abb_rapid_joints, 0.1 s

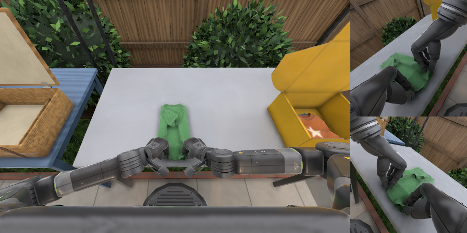R joints 45 46 -97 129 0 -59 83, 286 -48 19, 1 21 -98, 90 42 10, 1, tips 15 38 126, 21 53 126, 4 55 125, -12 50 122, -27 49 109. L joints 19 41 -67 129 4 -61 58, 286 41 19, 0 -21 -98, -91 41 -9, 0, tips 15 -36 126, 21 -50 125, 4 -53 125, -13 -48 122, -28 -49 109. Torso joints 331. Base. Head 0 54. Camera 70 0 631, 57 0 -82, 0 -100 0
T_ROB_R: MoveAbsJ [45.3,45.5,-97.2,129.2,-0.4,-58.6,82.5], vmax, fine, tool0;
T_ROB_R: g_MoveTo 1.1;
T_ROB_R: Set_thumb [15.2,38.1,125.9];
T_ROB_R: Set_index [21.3,53.0,126.4];
T_ROB_R: Set_middle [4.0,55.3,125.5];
T_ROB_R: Set_ring [-12.3,49.8,121.9];
T_ROB_R: Set_little [-27.4,49.1,109.2];
T_ROB_L: MoveAbsJ [18.7,41.1,-67.4,128.9,3.7,-61.2,58.5], vmax, fine, tool0;
T_ROB_L: g_MoveTo 0.0;
T_ROB_L: Set_thumb [15.2,-36.4,125.6];
T_ROB_L: Set_index [21.1,-49.6,125.4];
T_ROB_L: Set_middle [3.5,-52.7,124.9];
T_ROB_L: Set_ring [-12.9,-48.1,122.1];
T_ROB_L: Set_little [-27.9,-49.3,109.4];
Set_torso [330.7];
Set_base [0.0,0.0,0.0];
Set_head [0.1,54.4];

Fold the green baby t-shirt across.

T_ROB_R: MoveAbsJ [45.1,45.6,-97.3,128.9,-0.2,-58.5,82.6], vmax, fine, tool0;
T_ROB_R: g_MoveTo 0.0;
T_ROB_R: Set_thumb [19.1,74.7,107.1];
T_ROB_R: Set_index [19.5,32.8,117.3];
T_ROB_R: Set_middle [4.9,44.5,120.6];
T_ROB_R: Set_ring [-12.1,46.5,121.4];
T_ROB_R: Set_little [-27.5,49.6,109.2];
T_ROB_L: MoveAbsJ [18.5,41.2,-67.5,128.4,3.9,-60.9,58.6], vmax, fine, tool0;
T_ROB_L: Set_thumb [19.3,-74.3,107.6];
T_ROB_L: Set_index [18.5,-29.8,116.5];
T_ROB_L: Set_middle [4.2,-44.6,121.2];
T_ROB_L: Set_ring [-11.9,-43.7,119.2];
T_ROB_L: Set_little [-27.8,-49.2,109.4];
Set_head [0.1,54.3];
